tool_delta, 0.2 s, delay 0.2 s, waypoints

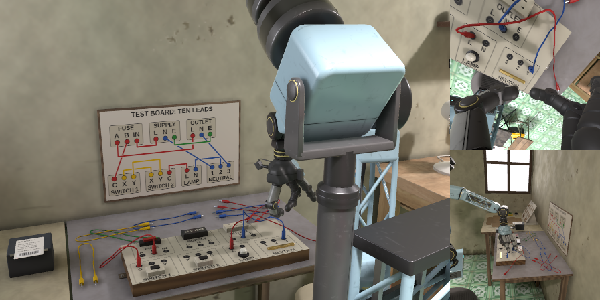R 182 555 1258, 5 100 3, 66 -5 75, 19, tips 0 -24 158, 30 123 158, 0 19 159, -30 123 158. Camera 1519, 0 27 96, 100 0 0

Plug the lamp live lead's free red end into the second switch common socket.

R460590509498503466501t500501500i500501499m500502501r500501499
